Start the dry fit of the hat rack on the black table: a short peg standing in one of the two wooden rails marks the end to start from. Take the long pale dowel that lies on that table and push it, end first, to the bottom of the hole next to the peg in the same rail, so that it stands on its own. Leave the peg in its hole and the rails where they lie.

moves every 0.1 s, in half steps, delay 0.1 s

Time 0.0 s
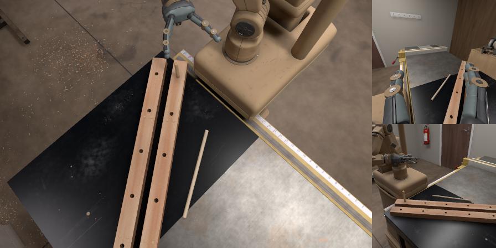C572 R494624339533509406406491466106t500437622i510562623m490562623e514586377

R497500500
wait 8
R499502498501500502500
R499504493505500512500t500506500i500494500m500494500
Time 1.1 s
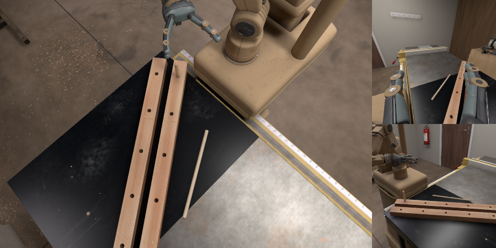C572 R494625339533510406406491466106t500437622i510562623m490562623e514585377

R499506487507498526500t500512500i500489500m500489500
R501514480511494540500t500511500i500489500m500489500
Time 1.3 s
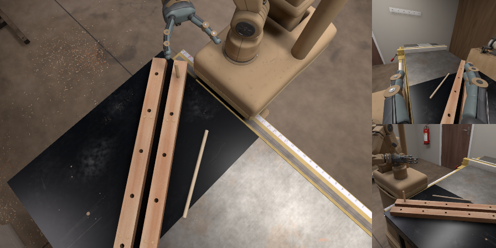C572 R495625337533515407408483465100t500442623i510557624m490557624e516585376

R502522472516492552500t500510499i500490499m500490499
R502528469517490556500t500507500i500490499m500490499
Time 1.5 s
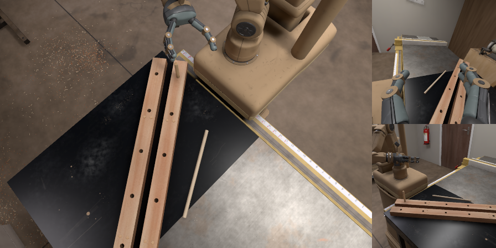C572 R495628334532527409414467461087t500449623i510550624m490550624e520583373

R502534469516486558500t500506499i500489495m500489495
R502538469516482555500t500505500i500488491m500488491
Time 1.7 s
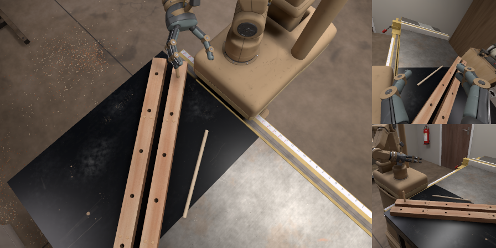C572 R496632331529539412426452454076t500453622i510543622m490543622e524582371

R502542469516480555500t500506497i500487487m500487487
R502548469518476554500t500507494i500489490m500489490
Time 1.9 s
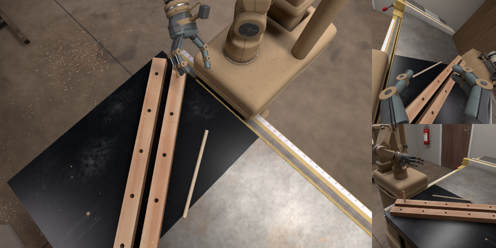C572 R496637327526549417441440446064t500456622i510534615m490534615e527582370

R502552469518474554500t500508491i500490494m500490494
R504554468518470551500t500510489i500490498m500490498
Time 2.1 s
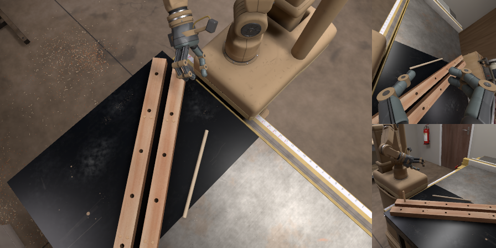C572 R497643324523560423460434437052t500461617i510528610m490528610e529582369

R504558468516468549500t500510491i500494499m500494499
R502560469517466546500t500508495i500495500m500495500
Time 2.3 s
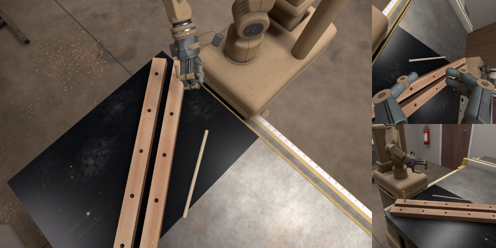C572 R498649320520568430481432429040t500468610i510523609m490523609e530582369

R501562470518464545500t500507498i500496500m500496500
R502564469518462545500t500506500
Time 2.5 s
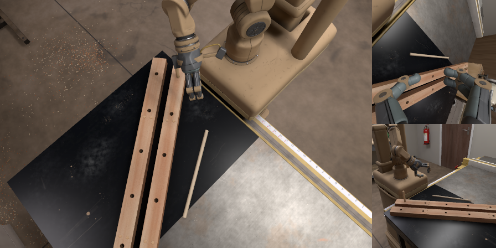C572 R498656317517576437503436423034t500472608i510521609m490521609e528582368

R502566469518458542500t500507500
R501566470519456540500t500505499i500499499m500499499
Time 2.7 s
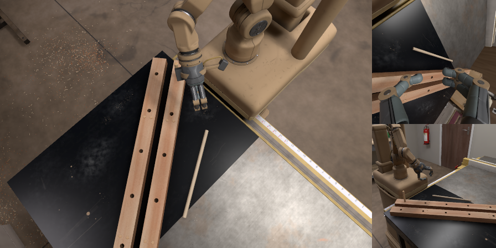C572 R499664313514583445526444421029t500476609i510519609m490519609e526582365

R501566470517454538500t500509496i500495497m500495497
R502564472517454535500t500502500i500499500m500499500
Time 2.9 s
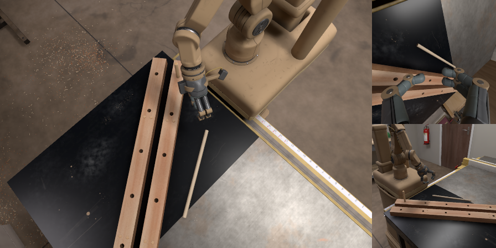C572 R499671310510588453547454425024t500480607i510518608m490518608e522584360

R502564475518452532500t500503499i500496499m500496499
R500562476518450530500t500498502i500502502m500502502
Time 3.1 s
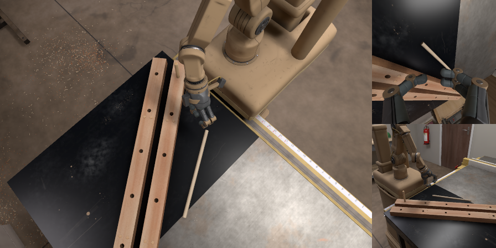C572 R500679307507592461565466432021t500482607i510517608m490517608e519586354

R502558477517448528500i500502501m500502501
R502554477517448525500
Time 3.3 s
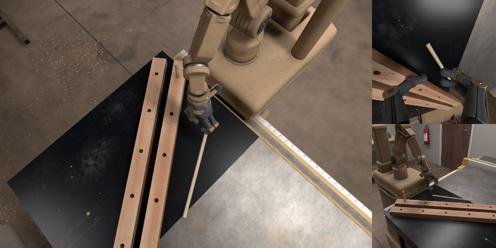C572 R500685305504595468581478445022t500481608i510518609m490518609e517589348

R500550482516450521500
R499538487512458516500
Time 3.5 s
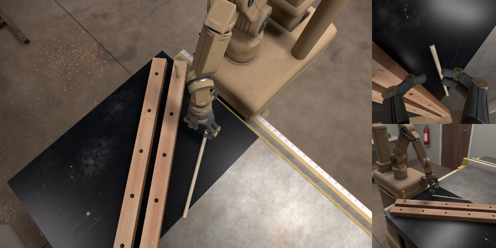C572 R500691302502597475591488461024t500480608i510519609m490519609e515592342

R499524493508470512500
R500510497505486506500
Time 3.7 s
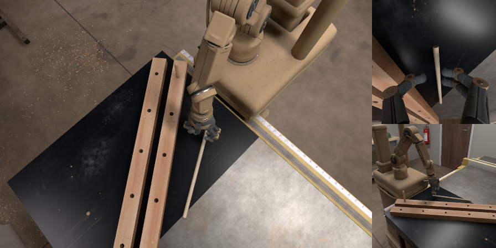C572 R501694301500598478596494473024t500480608i510519609m490519609e515594339

hold
R498500501
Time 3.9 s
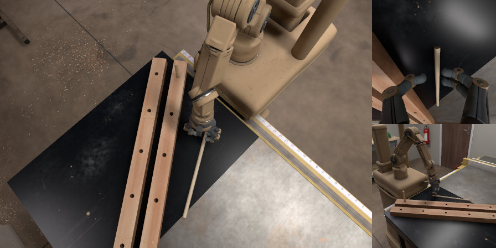C572 R501694301499598479596495474024t500480608i510519609m490519609e515594339

hold
hold
hold
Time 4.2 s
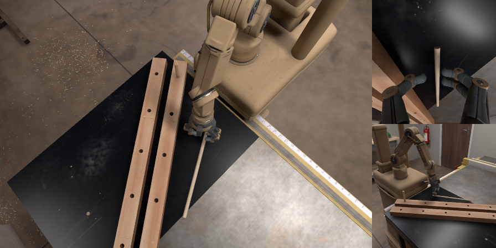C572 R501695301499598479596495474024t500480608i510519609m490519609e515594339

R497500503
hold
hold
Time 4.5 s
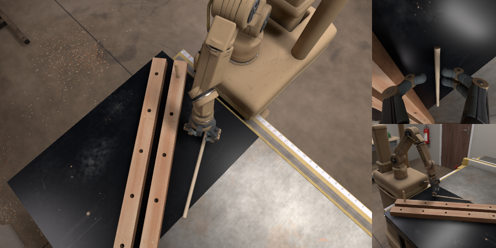C572 R501695301499598479596495474024t500480608i510519609m490519609e515594339

hold
R497506487
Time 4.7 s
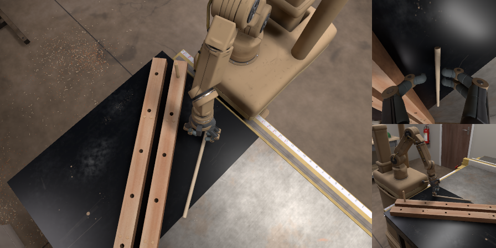C572 R501695301499598479596495474024t500480608i510519609m490519609e515594339

R496514471
R497520463502500499500
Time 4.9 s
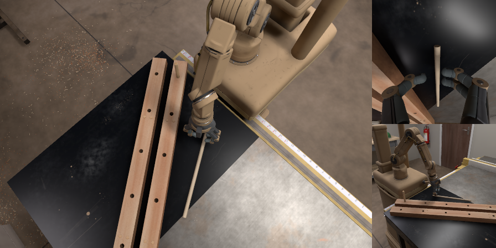C572 R500696299499598479596495474024t500480608i510519609m490519609e515595338

R497524460503500497500
R498528467
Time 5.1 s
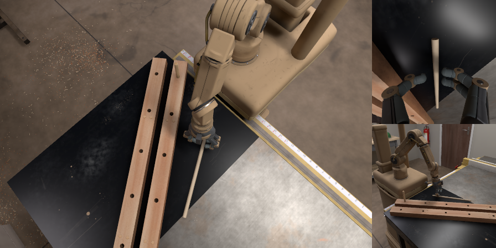C572 R500699294500598481596495474024t500480608i510519609m490519609e514599333

R497528479502500499500
R498524491
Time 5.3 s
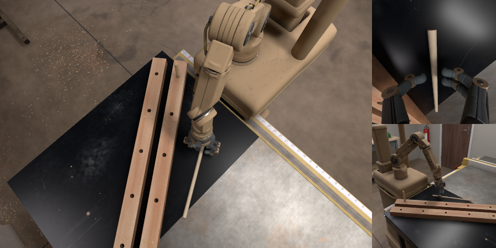C572 R500702291501598481596494474024t500480608i510519609m490519609e513603330

R499518498500500500500t500504500i500497500m500497500
R498510501t500506500i500495500m500495500
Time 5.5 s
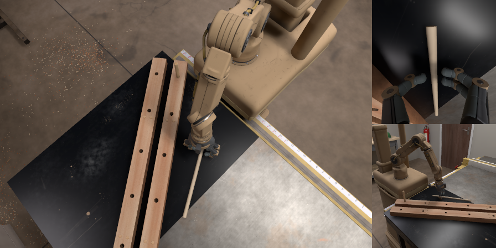C572 R500704291501598482596494473023t500481608i510518609m490518609e513604329

R498506501i500495500m500495500
Rt500504500i500495500m500495500
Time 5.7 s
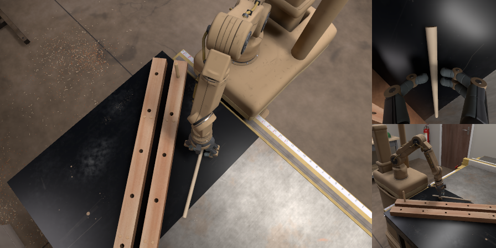C572 R500705291501598482596494474016t500485608i510515609m490515609e513605328

Ri500495500m500495500
Rt500502500i500495500m500495500
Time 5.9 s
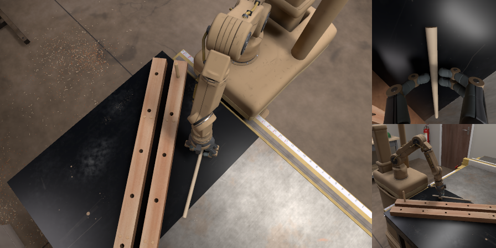C572 R500705291501598482596494474012t500486609i510513609m490513609e513605328

Rt500503500i500495500m500495500
Rt500501500i500497500m500495500
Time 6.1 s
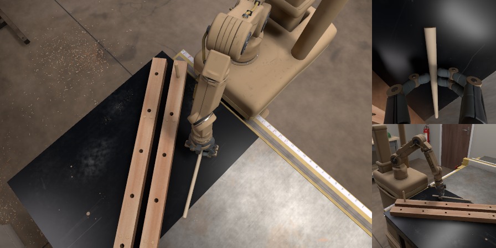C572 R500705291501598482596494474009t500487609i510510610m490510609e513605328

Rt500500499i500499499m500499499
Rt500504497i500497498m500497498
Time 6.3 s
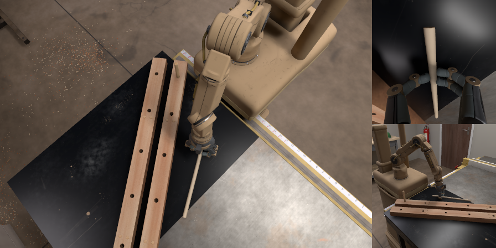C572 R500705291501598482596494474008t500487609i510510610m490509610e513605328

Rt500508494i500494496m500495496
Rt500510494i500492496m500493496
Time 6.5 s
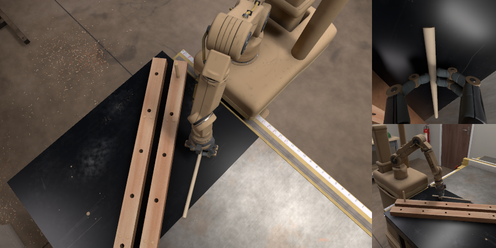C572 R500705291501598482596494474007t500488608i510509609m490509609e513605328

R498498501i500493496
R498492501t500509495i500492496m500492496
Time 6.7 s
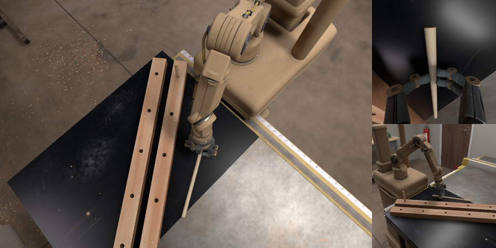C572 R500705291501598482596494474006t500488608i510509609m490509609e513605328

R500484503497500500500
R501472507496500501500
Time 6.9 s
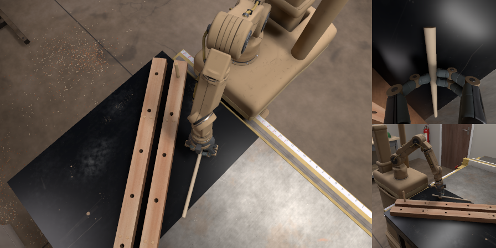C572 R500703291501598481596494474006t500488608i510509609m490509609e513603329

R501464513496500501500
R502462517496500501500
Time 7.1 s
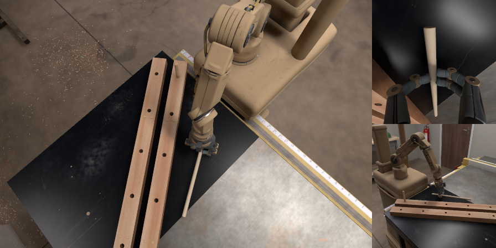C572 R501699292500598479596494474006t500488608i510509609m490509609e514600332

R504466520496500501500
R503480513
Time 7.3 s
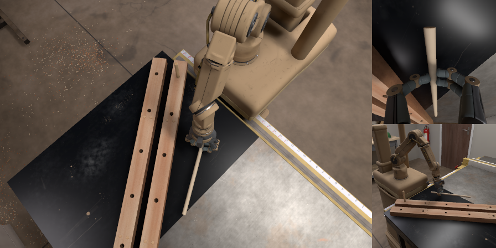C572 R501695294499597477596495474006t500488608i510509609m490509609e516596335

hold
R498500501500500500500
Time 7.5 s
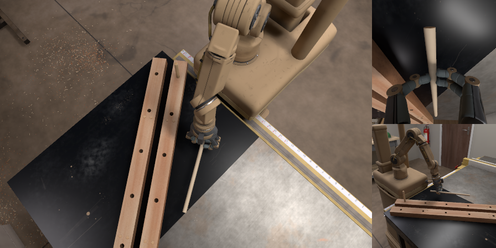C572 R502694295499597477596495474006t500488608i510509609m490509609e516596336

hold
hold
R496490501495512497500
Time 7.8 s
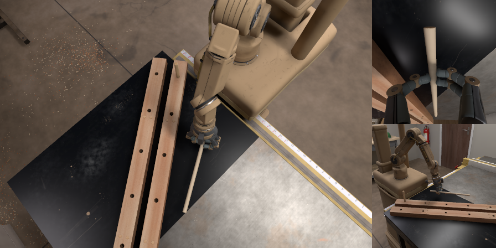C572 R502694295499597477596495474006t500488608i510509609m490509609e516596336

R496478501491526492500
R497464503485540486500
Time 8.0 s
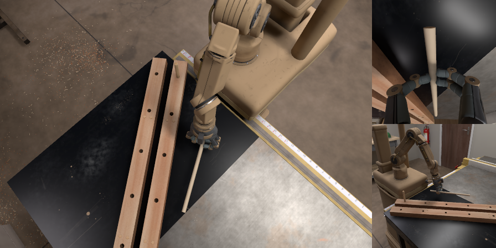C572 R501693295499597475594492468006t500488608i510509609m490509609e516594338

R495454504483550483500
R492450507482554479500
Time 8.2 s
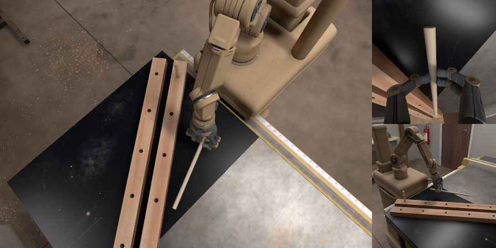C572 R501688295500595469587485453006t500488608i510509609m490509609e517591342

R492450507482552476500
R490450506480552475500
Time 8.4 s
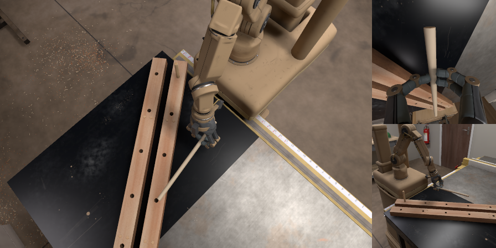C572 R501683296501593462574474438006t500488608i510509609m490509609e518588347

R488450505482552473500
R487452506483550472500
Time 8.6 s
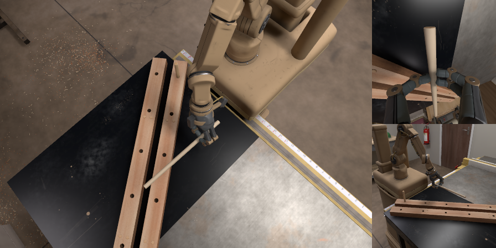C572 R500677296501590456557463427006t500488608i510509609m490509609e520586352

R484452509482550470500
R482450510482548468500
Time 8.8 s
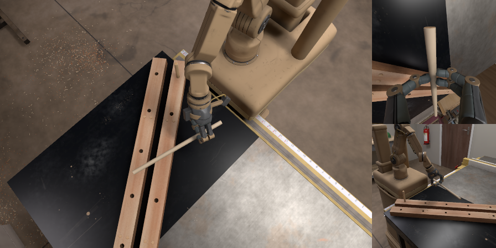C572 R498672297502586450537453420006t500488608i510509609m490509609e521585356

R482450510483546465500m500491495
R482452510483546465500
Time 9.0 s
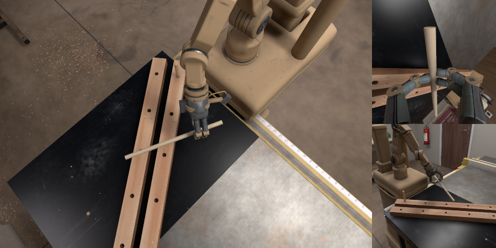C572 R497666298503582444516444419006t500488608i510509609m490509609e523584359

R479454510484546463500
R478454511484544461500
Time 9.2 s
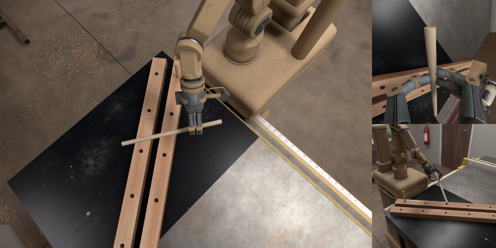C572 R495660299504578438493438422006t500488608i510509609m490509609e524583362

R478456511483542459500
R476456513483540459500
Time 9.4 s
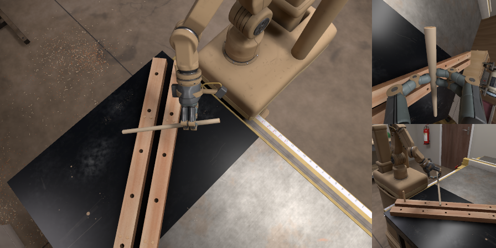C572 R493655300504574433470436429006t500488608i510509609m490509609e525583364

R476458513484538458500
R476460513485538455500
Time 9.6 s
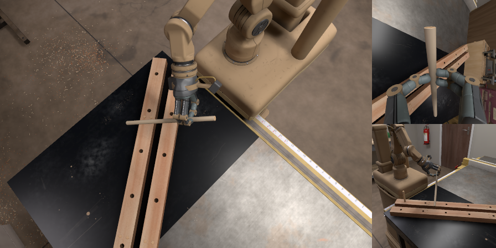C572 R490650301505569427450439439006t500488608i510509609m490509609e526582365

R474462512483538454500
R474466512483534454500
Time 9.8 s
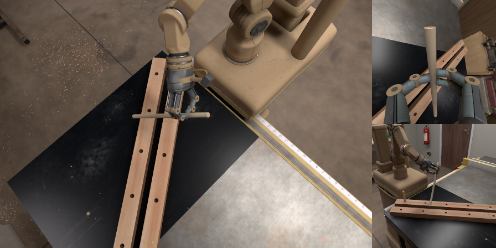C572 R488646302506563423432446451006t500488608i510509609m490509609e525582366

R474470512485532452500
R475474511486532451500
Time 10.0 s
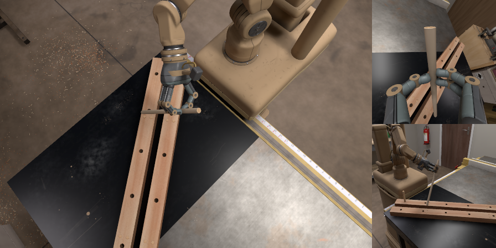C572 R485642303507557418417457463006t500488608i510509609m490509609e524583366

R476480513485530449500
R476488513484528448500
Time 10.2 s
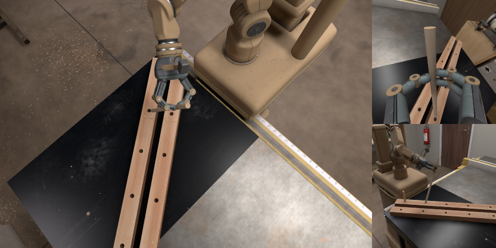C572 R483639304507552415407473476006t500488608i510509609m490509609e522583366

R476496513486524451500
R482508507492516470500
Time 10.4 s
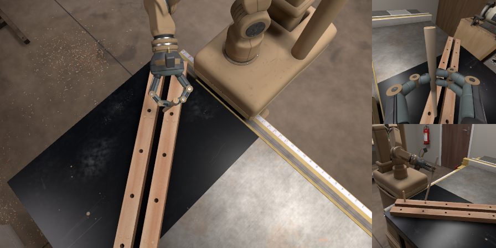C572 R481638305508547412402487484006t500488608i510509609m490509609e521583366

R490518504
R496516501
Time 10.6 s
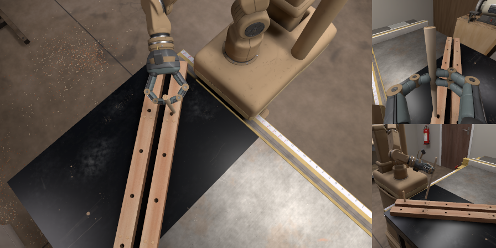C572 R479639306508543410400500492006t500488608i510509609m490509609e517584366

hold
hold
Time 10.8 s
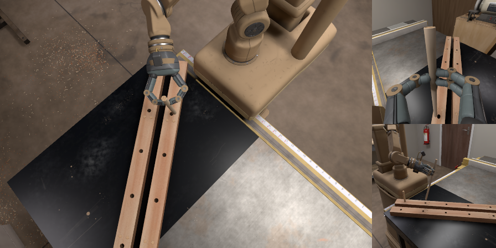C572 R479640306507543410400500492006t500488608i510509609m490509609e516584366

hold
R487506506
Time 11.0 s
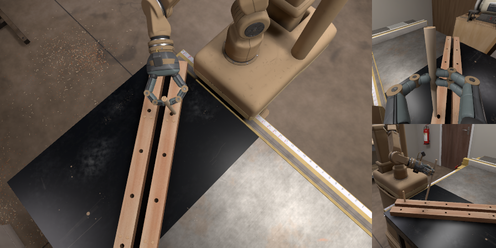C572 R479640306507543410400500492006t500488608i510509609m490509609e517584366

R479514510
R482516510
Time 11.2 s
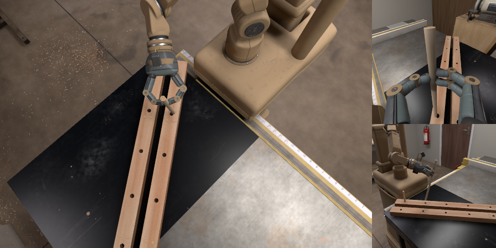C572 R477642307508543410400500491006t500488608i510509609m490509609e514585366

R490514506i500493497m500491494
R494508502
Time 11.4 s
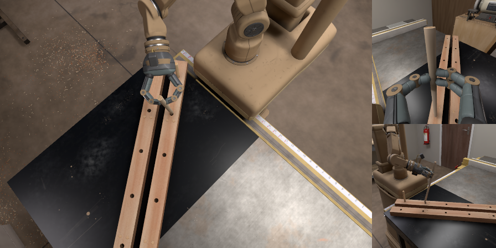C572 R476643308508543410400500491006t500488608i510509609m490509609e513586366

hold
hold
